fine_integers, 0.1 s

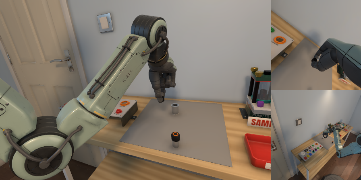R 623 -6 107, 1 -1 -100, 91 42 1, 5, tips 20 40 148, 21 74 149, 9 54 76, -13 51 68. Camera 244 -345 333, 57 74 -35, 76 -64 -12
62334,-582,10731,16889,26366,2,469,1975,4035,14814,2096,7442,14936,858,5386,7619,-1343,5147,6768

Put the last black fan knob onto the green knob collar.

58924,3681,10622,16904,26464,5,0,2125,4919,14538,2185,6644,14716,855,5303,7671,-1338,5063,6816
